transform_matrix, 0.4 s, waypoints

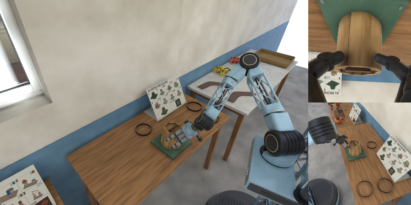R 618 -23 153, 55 -17 -82, 27 96 -1, 55, tips 0 -40 163, 30 119 162, 0 38 165, -30 121 160. Base. Camera 339 910 1130, 38 -71 -59, -88 -48 2
matrix: -0.787 0.271 0.554 0.618 0.215 0.962 -0.166 -0.023 -0.578 -0.011 -0.816 0.153; gripper: 0.055; thumb: 0.000 -0.040 0.163; index: 0.030 0.119 0.162; middle: 0.000 0.038 0.165; ring: -0.030 0.121 0.160
base: 0.000 0.000 0.000

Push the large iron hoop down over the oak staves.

matrix: -0.812 0.303 0.498 0.593 0.254 0.953 -0.166 -0.032 -0.525 -0.009 -0.851 0.170; gripper: 0.078; thumb: 0.000 -0.052 0.176; index: 0.030 0.124 0.156; middle: 0.000 0.052 0.178; ring: -0.030 0.125 0.156
